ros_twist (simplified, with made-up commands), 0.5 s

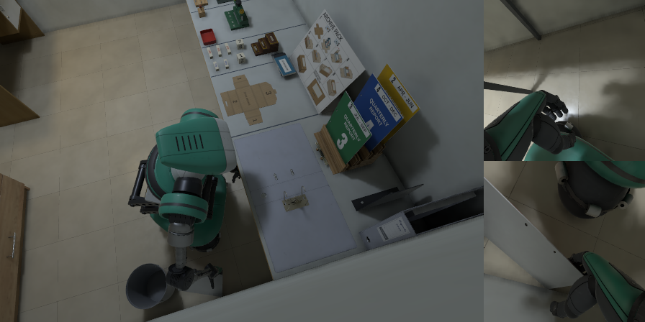R 217 -453 165, 8 -65 -76, -7 75 -65, 69, tips 15 7 124, 21 95 125, 4 88 126, -12 87 121, -28 87 109. L 300 148 366, -21 -37 -90, -46 -77 43, 41, tips 15 -19 125, 21 -75 125, 4 -75 125, -12 -75 122, -27 -77 109. Base. Camera 451 -454 1922, -7 42 -90, 99 10 -3

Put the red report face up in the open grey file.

right_twist: {linear: {x: -0.002, y: 0.012, z: -0.011}, angular: {x: 0.06, y: 0.00, z: -0.03}}
right_gripper: {position: 0.063}
right_thumb: {thumb_x: 0.000, thumb_y: 0.016, thumb_z: 0.000}
right_index: {index_x: 0.000, index_y: 0.000, index_z: 0.000}
right_middle: {middle_x: 0.000, middle_y: 0.005, middle_z: 0.000}
right_ring: {ring_x: 0.000, ring_y: 0.003, ring_z: 0.000}
right_little: {little_x: 0.000, little_y: -0.015, little_z: -0.001}
left_twist: {linear: {x: 0.000, y: 0.000, z: 0.000}, angular: {x: 0.00, y: 0.00, z: 0.00}}
left_gripper: {position: 0.040}
left_thumb: {thumb_x: 0.000, thumb_y: 0.000, thumb_z: 0.000}
left_index: {index_x: 0.000, index_y: 0.000, index_z: 0.000}
left_middle: {middle_x: 0.000, middle_y: 0.000, middle_z: 0.000}
left_ring: {ring_x: 0.000, ring_y: 0.000, ring_z: 0.000}
left_little: {little_x: 0.000, little_y: 0.000, little_z: 0.000}
cmd_vel: {linear: {x: 0.000, y: 0.000}, angular: {z: 0.000}}
